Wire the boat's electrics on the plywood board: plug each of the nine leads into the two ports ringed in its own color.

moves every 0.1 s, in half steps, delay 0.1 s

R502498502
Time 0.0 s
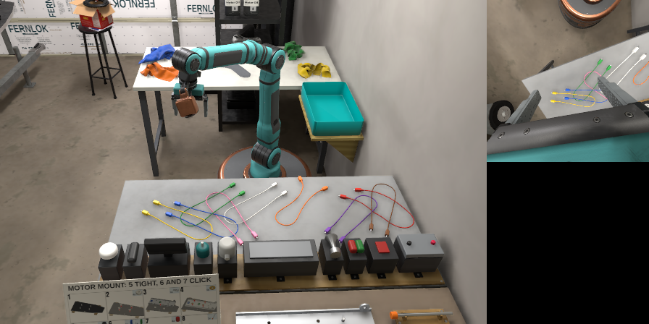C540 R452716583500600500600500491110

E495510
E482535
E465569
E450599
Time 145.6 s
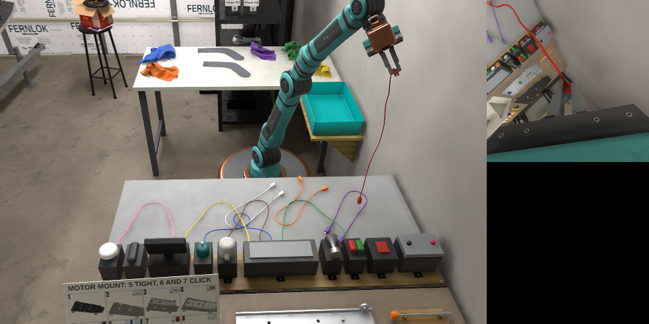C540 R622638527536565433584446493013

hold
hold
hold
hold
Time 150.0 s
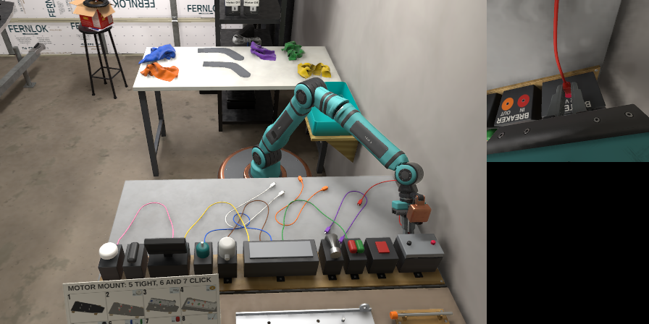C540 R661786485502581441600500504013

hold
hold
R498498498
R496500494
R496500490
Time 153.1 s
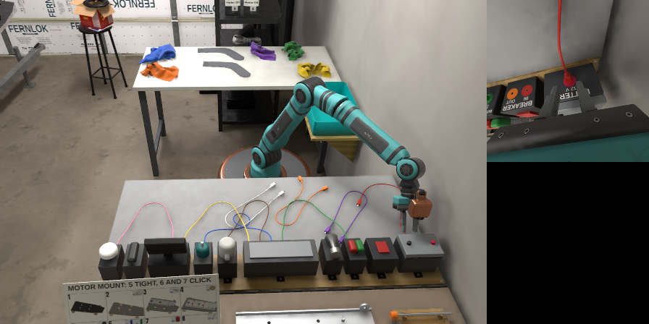C540 R658775491499581441600500499032

R457472684502540500500
R453490679502544500500
R452498664502546500500
R452500637504548499500
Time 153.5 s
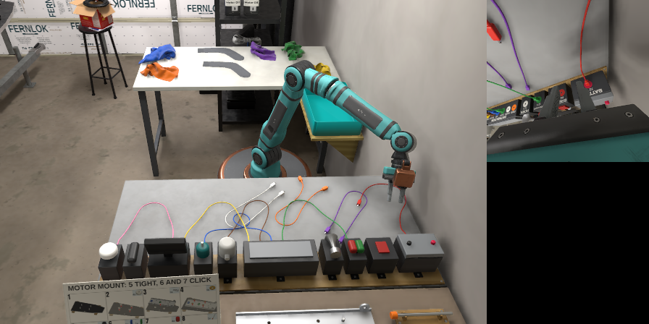C540 R651770523485581443596499473032

R453500609504548501500
R456500578504546500500
R458500555504546500500
R461500532503542501500
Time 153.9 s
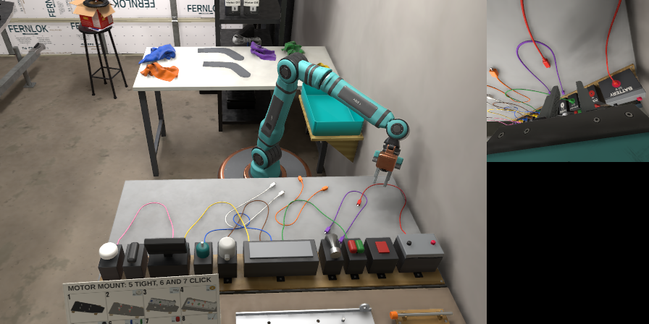C540 R643771541471582450586500449032

R466500514503538501500
R476500499502528499500
R485498489501518499500
R492496489
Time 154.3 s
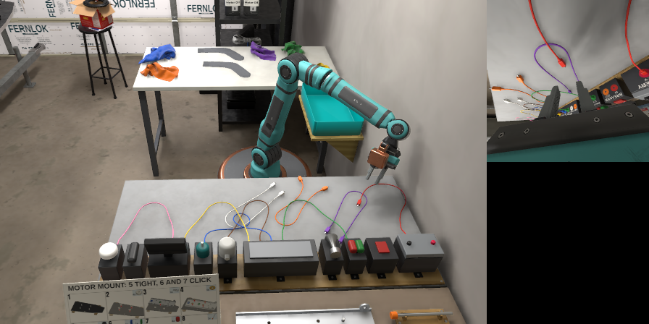C540 R637771544460583460570500429032

hold
R499498499
hold
hold
R496496502500498500493
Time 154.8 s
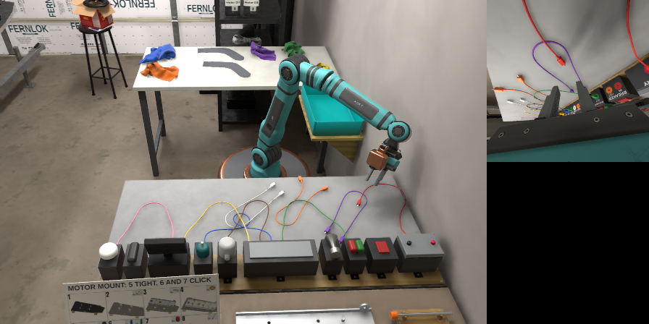C540 R636771543459583461569500427032

R494496500500496500500
R487496496500486500500
R480498495501476499500
R472498491501468499500
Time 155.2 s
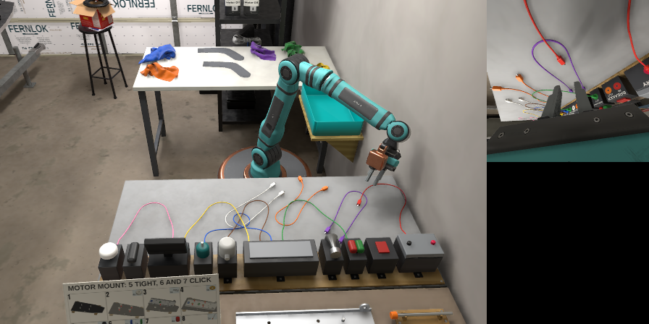C540 R636771542460583460571500430025

R469498490503464497500
R472512491503466497500
R479532495500474497500
R486564497499484498500
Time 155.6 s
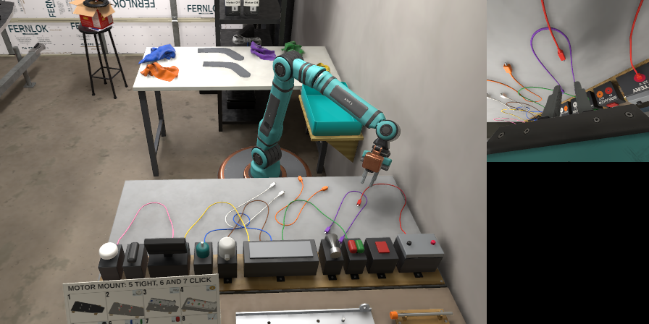C540 R630773540472584454586501449025

R493592500
R498604501
R499596503
R497568504
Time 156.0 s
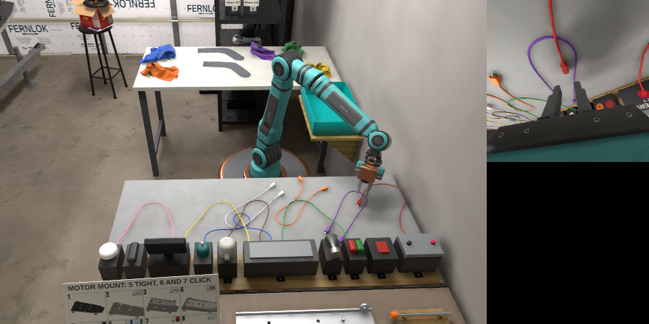C540 R629790539474584452588500453025

R497538504
hold
R498502501
hold
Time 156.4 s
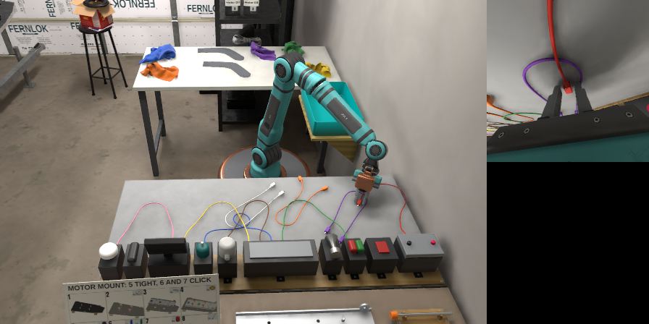C540 R629797540474584452588500453025

hold
R499496503500498500475
hold
hold
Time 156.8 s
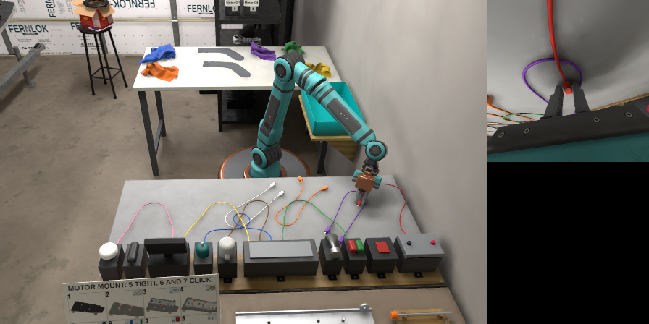C540 R629797540475584452589500454013

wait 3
R498488501
R498476501
R498448496
R499424485500496500500
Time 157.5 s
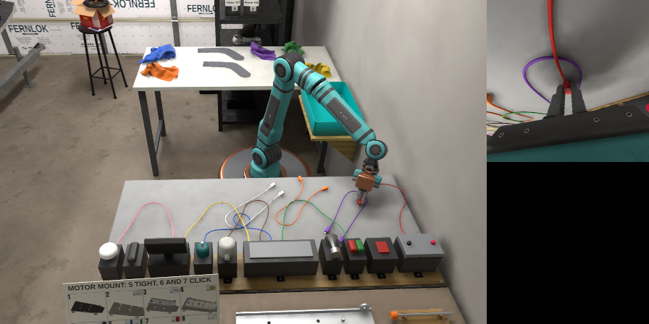C540 R629795540475584452589500454013

R501414459500488500500
R504422428500478500500
R505448395500468500500
R506472373498462501500
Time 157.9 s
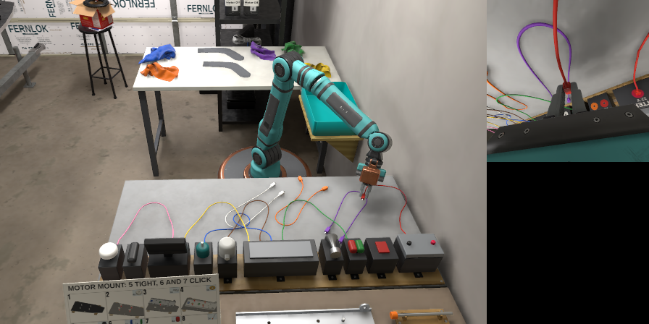C540 R630781530479584450593501462013

R506490361497458499500
R507496358496458499500
R505498359496460499500
R506502368498466498500
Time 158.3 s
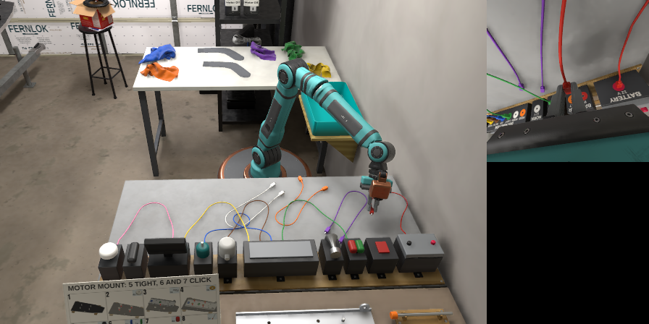C540 R631779507491584447599501485013

R504518395498474498500
R503534426498484500500
R500538460
R500530484
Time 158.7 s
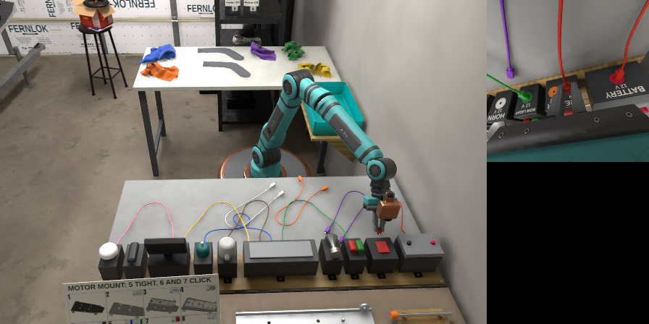C540 R632783485501584446600501503013

R500518498
hold
R498498502
hold
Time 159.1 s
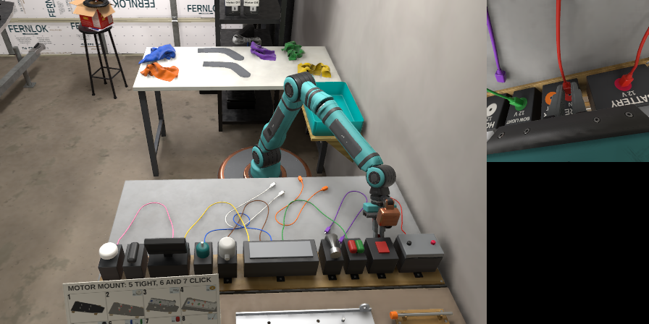C540 R632787484501584445600501503013

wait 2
R498498498500498498500
R496500494
R496500490
R496498488
